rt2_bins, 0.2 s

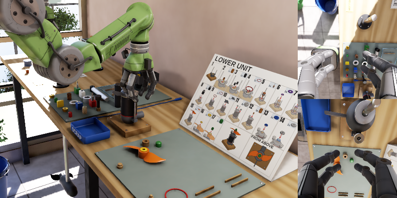R 550 -61 159, 0 0 -100, 99 11 0, 31, tips 18 -24 147, 18 24 146, -18 23 146, -18 -23 147. L 405 468 245, 0 0 -100, 100 0 0, 63, tips 18 40 147, 18 -39 147, -18 -39 147, -18 39 147. Base. Camera 20 -906 555, 52 77 -38, 84 -55 4

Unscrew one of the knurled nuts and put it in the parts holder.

0 136 147 132 127 129 73 192 128 128 128 128 128 128 128 128 128 128 128 128 128 128 128 128 128 128 125 128 128 128 128 128 128 128 128 128 128 128 128 128 128 128
